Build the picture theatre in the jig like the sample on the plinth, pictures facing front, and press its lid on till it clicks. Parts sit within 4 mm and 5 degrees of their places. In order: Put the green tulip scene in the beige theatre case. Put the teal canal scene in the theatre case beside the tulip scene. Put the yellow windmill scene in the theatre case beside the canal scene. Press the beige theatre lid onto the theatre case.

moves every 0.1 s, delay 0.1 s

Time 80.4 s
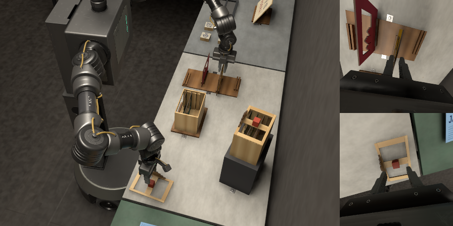C549 R481834450499600500462500408054e437736420 L569826601500600500596500471016e538725645

hold
hold
hold
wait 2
L500492500
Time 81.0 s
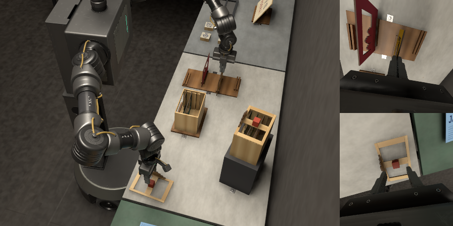C549 R481834450499600500462500408054e437736420 L569826601500600500596500471002e538725645

L500483500
L500471500
L500462500
L499452499
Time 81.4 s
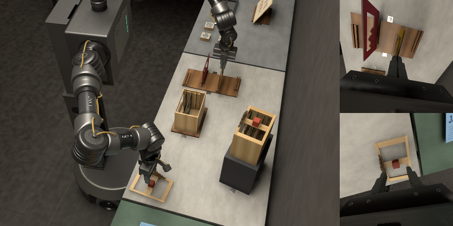C549 R481834450499600500462500408054e437736420 L569818601500600500596500471002e538721646

L498448497e490464500
L493450490
L488456482
L482467473
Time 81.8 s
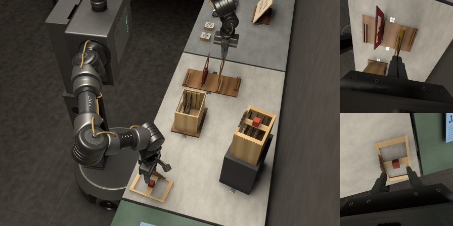C549 R481834450499600500462500408054e437737420 L567798599500600500596500471002e534707647

L477477466501500500500
L472486458
L470493454501500500500
L468498452501500500500e495496461
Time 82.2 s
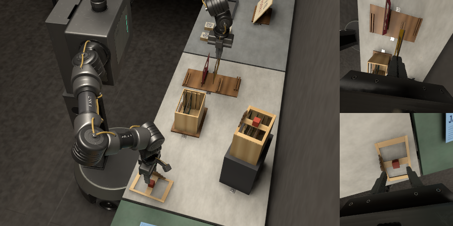C549 R481834450499600500462500408054e437737420 L557789584501600501596500471002e531701638

L467500451501500500500
L467500451501500500500
L468501452
L469503453
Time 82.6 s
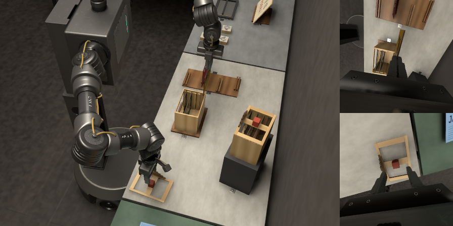C549 R481834450499600500462500408054e437736420 L544789564501600503596500471002e529700621

L470505456500500500500
L475505463
L480505471e488503471
L487504480500500500500
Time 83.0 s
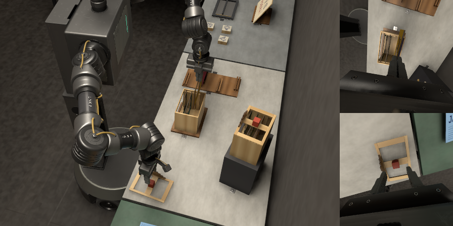C549 R481834450499600500462500408054e437736420 L533791547501600503596500472002e524702605

L492504488
L496504495
L499504499
hold
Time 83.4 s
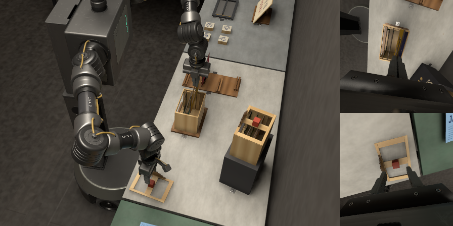C549 R481834450499600500462500408054e437737420 L530792542501600504596500472002e521703599

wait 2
L499501500
L498503500
L497505499
L498506499
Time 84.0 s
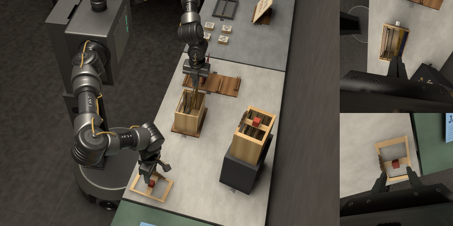C549 R481834450499600500462500408054e437737420 L529793542501600504596500471002e522704598

L499506499
L500505500
L500505501499500500500
L500505502498500500500
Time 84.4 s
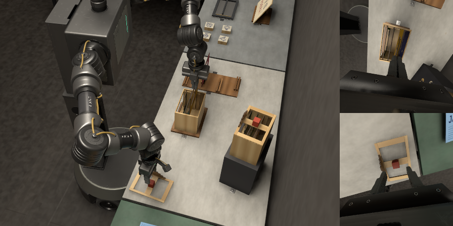C549 R481834450499600500462500408054e437737420 L529796542501600504596500471002e522706598

L501505503497500501500
L501504503
hold
hold
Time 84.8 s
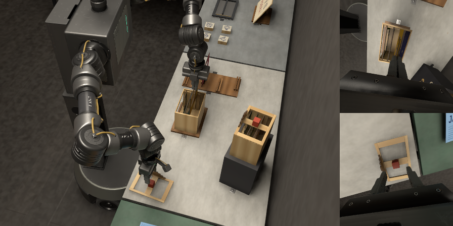C549 R481834450499600500462500408054e437737420 L529798543500600501596500471002e524708601

L500502500
L500512500
L500525501
L500538501
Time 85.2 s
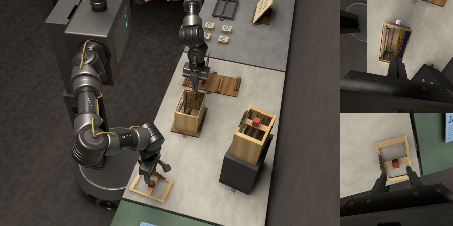C549 R481834450500600500462500408054e437737420 L529800543500600501596500471002e525709600

L501545501
L500546500
L500541500e503525496
L499531500
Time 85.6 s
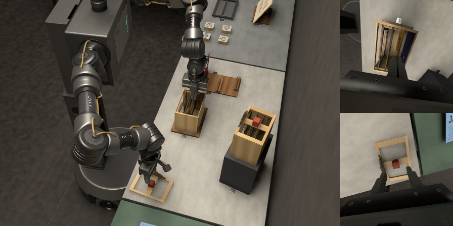C549 R481834450499600500462500408054e437737420 L529817543500600501596500471002e527721598

L499520500
L500510500
hold
L500500501
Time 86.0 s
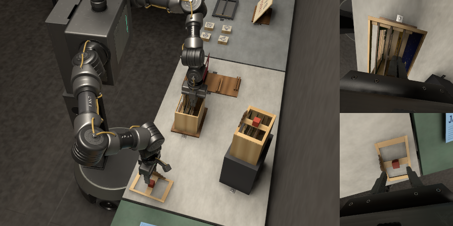C549 R481834450499600500462500408054e437737420 L529827543500600501596500471002e527727596

hold
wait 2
L500500500499500500510
L500500500499500500508
hold
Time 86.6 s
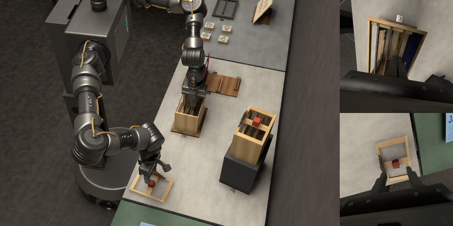C549 R481834450499600500462500408054e437737420 L529827543500600500596500471002e527727597

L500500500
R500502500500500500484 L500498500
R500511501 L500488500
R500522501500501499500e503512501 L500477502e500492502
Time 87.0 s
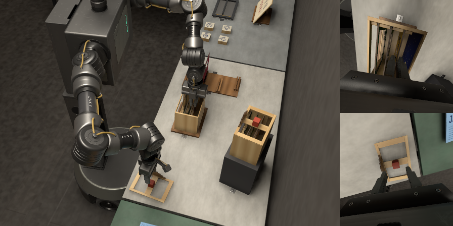C549 R481835450499600500462500408044e437737420 L529826543500600500596500471010e527727597

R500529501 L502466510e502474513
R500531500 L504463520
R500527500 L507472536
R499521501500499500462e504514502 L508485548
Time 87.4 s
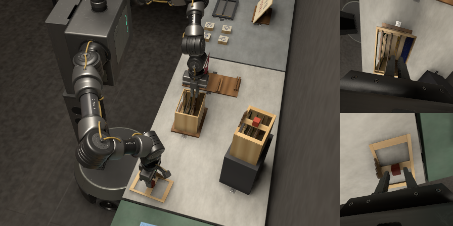C549 R481847450500600500461500408038e440741420 L530813548500600500596499471010e528718603

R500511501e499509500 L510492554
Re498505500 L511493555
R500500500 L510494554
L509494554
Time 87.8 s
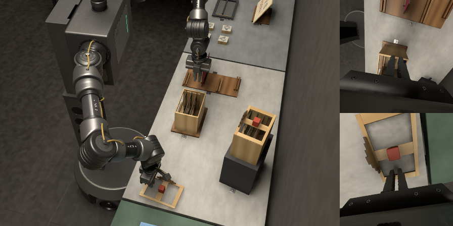C549 R481851450500600500462500408002e441745421 L534809570500600499596500471010e534713623

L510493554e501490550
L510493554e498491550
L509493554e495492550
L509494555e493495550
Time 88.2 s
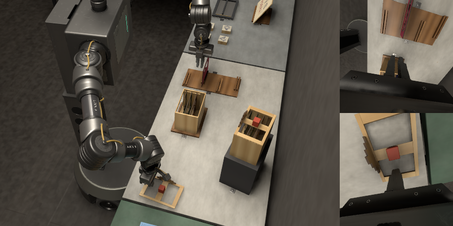C549 R481851450500600500462500408000e441745421 L538806592500600499596500471010e535709644

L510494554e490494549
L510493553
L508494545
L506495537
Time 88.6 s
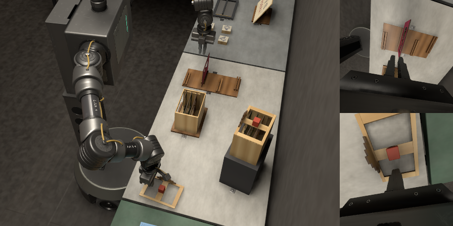C549 R481851450500600500462500408000e441745421 L542804614500600499596500471010e531707665

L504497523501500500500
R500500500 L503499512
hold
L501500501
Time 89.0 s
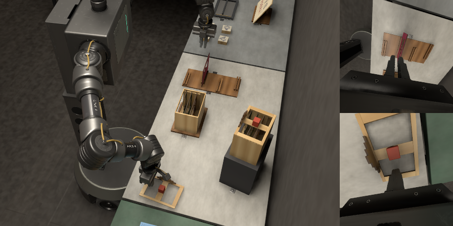C549 R481851450500600500462500408000e441745421 L544803622500600500596500471010e528707675

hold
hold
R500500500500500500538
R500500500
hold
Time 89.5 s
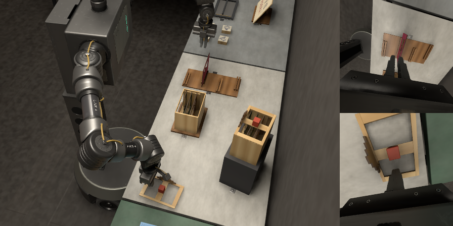C549 R481851450500600500462500408000e441745421 L544803623500600500596500471010e528707675

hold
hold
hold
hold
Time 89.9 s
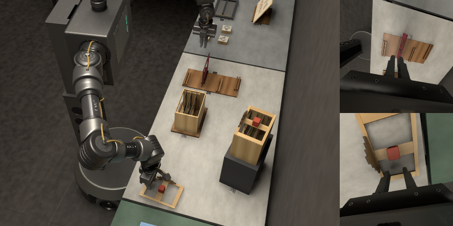C549 R481851450500600500462500408038e441745421 L544803622500600500596500471010e528707675

hold
R504497497
R510493492500501500500
R517493489
R521498488
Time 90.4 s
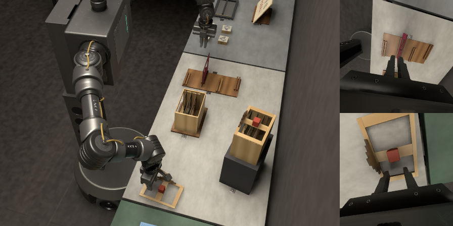C549 R483850449500600500461500408038e441745421 L544803622500600500596500471010e528707675

R522503489
R519506491
R512505494
hold
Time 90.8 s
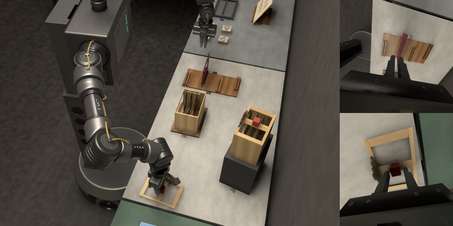C549 R491851444500600500461500408038e447745422 L544803622500600500596500471010e528707675

hold
R500500500
R500500500500500500462
hold
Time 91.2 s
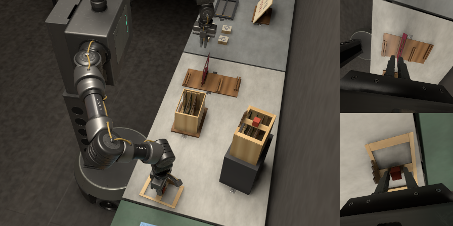C549 R492851443500600500461500408038e448745422 L544803622500600500596500471010e528707675

hold
hold
hold
hold
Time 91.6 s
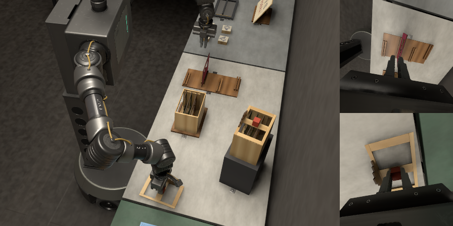C549 R492851443500600500461500408023e448745422 L544803622500600500596500471010e528707675

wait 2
R501492502
R501484504500499500500
R503475510500497500500
R506470517500494500500
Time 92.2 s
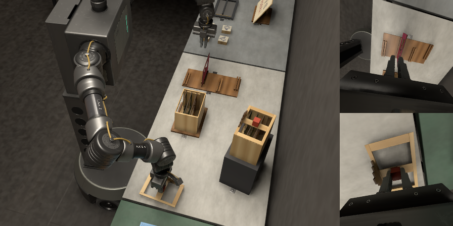C549 R492848444500600500461500408023e447744422 L544803622500600500596500471010e528707675

R510467526500489500500
R512467533500485500500e521484505
R514468539500480500500e528482510
R515470543500476501500
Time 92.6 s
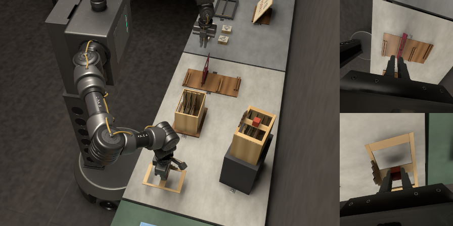C549 R496836454501600500475500403023e451739423 L544803622500600500596500471010e528707675

R516472546500473501500
R516474546500471500500
R516475547500471500500e542475525
R516475546500472500500e541470528
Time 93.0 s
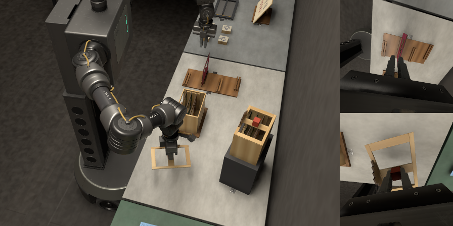C549 R502824472500600500512500401023e466732429 L544803622500600500596500471010e528707675

R517475547500474500500e540473531
R517476548501476500500e537480533
R517479549501478501500e537475539
R517483549500479501500e536473543
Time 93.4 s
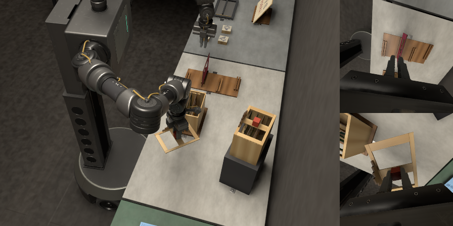C549 R509814491501600500548499412023e483722442 L544803622500600500596500471010e528707675

R518487551500478500500e534478544
R518490552501477500500
R519493552501475500500
R518496551500475500500
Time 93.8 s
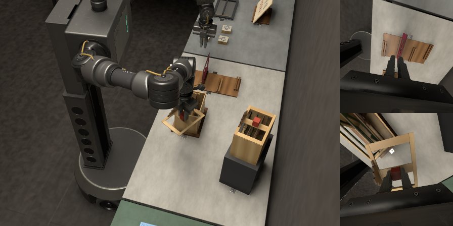C549 R517808512500600500573500431023e497713460 L544803623500600500596500471010e528707675

R517499549500476499500
R516499544500479499500
R513500536501484500500
R509500527501489500500e509498527 L499499500
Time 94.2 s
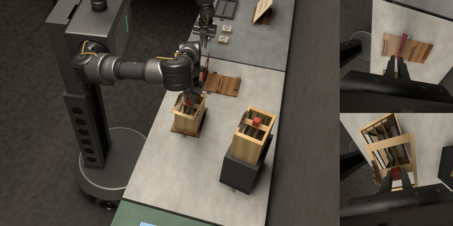C549 R524807532500600500591500460023e507712479 L544803622500600500596500471010e528707675

R506500517500493500500
R503499509500496499500
R501501504
R500503501
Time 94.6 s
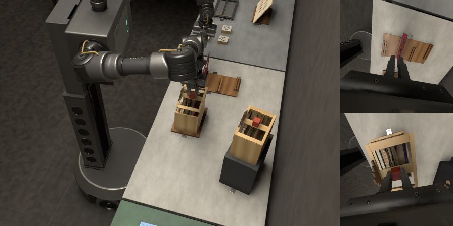C549 R527807540500600500596500471023e510712487 L544803623500600500596500471010e528707675

R500503499
hold
hold
hold
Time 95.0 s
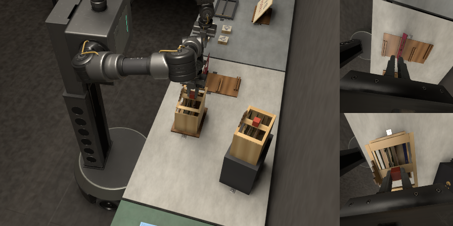C549 R527808540500600500596500471023e510713487 L544803622500600500596500471010e528707675

R498508505
R497517509
R497522509
R498520505
